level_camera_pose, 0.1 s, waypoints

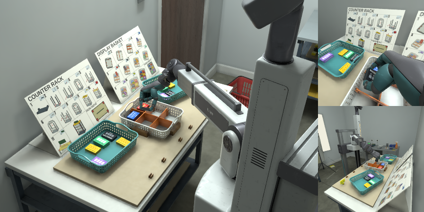R -51 1003 1464, -16 82 -55, -90 10 41, 15, tips 15 21 122, 16 71 123, 7 32 69, -8 28 64, -17 31 56. Base. Camera 1139, 1 56 83, 100 -1 0
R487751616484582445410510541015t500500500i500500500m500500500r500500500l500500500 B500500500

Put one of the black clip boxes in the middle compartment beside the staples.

R487755616485582445409510541000t501516496i501483498m500500501r500500499l500500501 B500501500
